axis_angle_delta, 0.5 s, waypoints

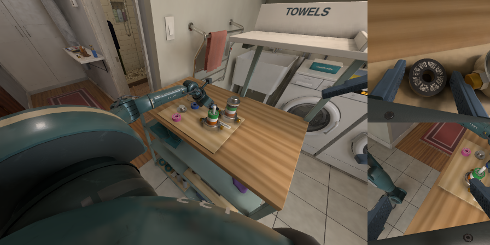R 381 -44 306, -26 74 -62, 77 55 34, 110. L 647 325 28, 66 -32 -68, -43 -90 0, 63. Base. Camera 91 56 438, 55 49 -68, 67 -74 0

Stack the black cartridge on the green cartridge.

right position: 0.0 0.0 0.0; rotation: 0.38 -0.91 -0.16 0.1
left position: 0.0 0.0 0.0; gripper: 5.1
base: 0.0 0.0 -0.1
